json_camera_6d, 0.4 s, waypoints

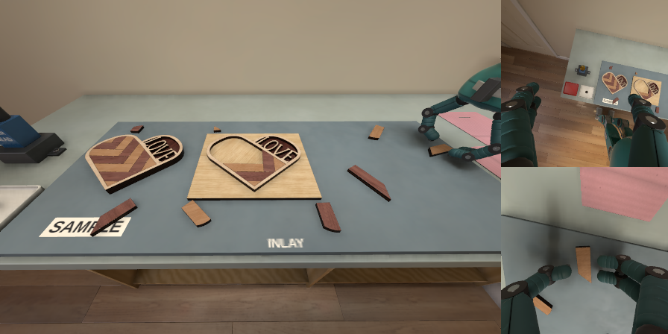R 392 -40 342, -1 70 71, 27 69 -68, 33, tips 0 -26 129, 12 24 131, -12 24 131. L -433 -277 -88, -7 35 93, 99 -12 12, 126, tips 0 75 145, 12 -74 147, -12 -74 147. Base. Head 0 45. Camera 239, 0 -71 -71
{"right": {"position": [0.392, -0.040, 0.342], "rotation": [0.963, -0.183, 0.197, 0.269, 0.686, -0.677], "gripper": 0.033, "thumb": [0.000, -0.026, 0.129], "index": [0.012, 0.024, 0.131], "middle": [-0.012, 0.024, 0.131]}, "left": {"position": [-0.433, -0.277, -0.088], "rotation": [-0.152, -0.928, 0.341, 0.986, -0.118, 0.119], "gripper": 0.126, "thumb": [0.000, 0.075, 0.145], "index": [0.012, -0.074, 0.147], "middle": [-0.012, -0.074, 0.147]}, "base": [0.000, 0.000, 0.000], "head": [0.000, 0.787]}

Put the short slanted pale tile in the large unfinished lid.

{"right": {"position": [0.392, -0.035, 0.346], "rotation": [0.963, -0.189, 0.191, 0.269, 0.683, -0.679], "gripper": 0.018, "thumb": [0.000, -0.019, 0.129], "index": [0.012, 0.015, 0.131], "middle": [-0.012, 0.015, 0.131]}, "left": {"position": [-0.433, -0.277, -0.088], "rotation": [-0.152, -0.928, 0.341, 0.986, -0.118, 0.119], "gripper": 0.126, "thumb": [0.000, 0.075, 0.145], "index": [0.012, -0.074, 0.147], "middle": [-0.012, -0.074, 0.147]}, "base": [0.000, 0.000, 0.000], "head": [0.001, 0.785]}
